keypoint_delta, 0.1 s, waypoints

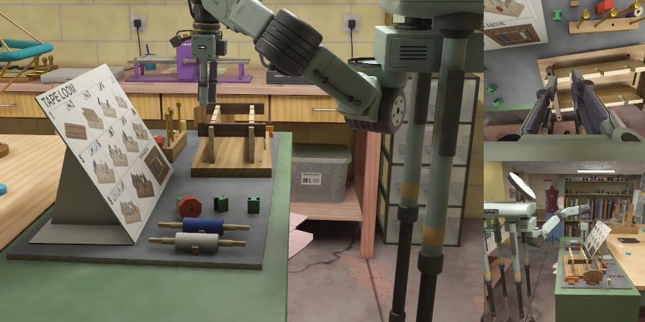R -88 257 1363, -4 100 2, 17 -1 99, 25. Base. Camera 1306, 0 29 96, 100 0 0

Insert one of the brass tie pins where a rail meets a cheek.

R473496515499500490500500510 B500500500
